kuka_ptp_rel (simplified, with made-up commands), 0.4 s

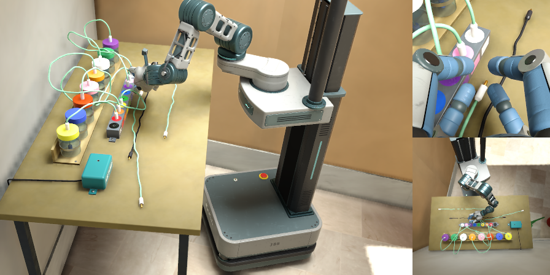R joints 33 -69 48 111 64 34 -140, 545 -166 83, 11 -83 -54, -75 29 -59, 31, tips 0 -25 157, 24 0 158, 0 25 157, -24 0 158. Torso joints 581. Base. Camera 734 1453 1049, -23 -76 -61, -97 24 6

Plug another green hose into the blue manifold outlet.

PTP_REL {A1 1.28, A2 -0.24, A3 9.24, A4 -5.00, A5 -2.30, A6 -2.63, A7 4.06}
GRIP(30.0)
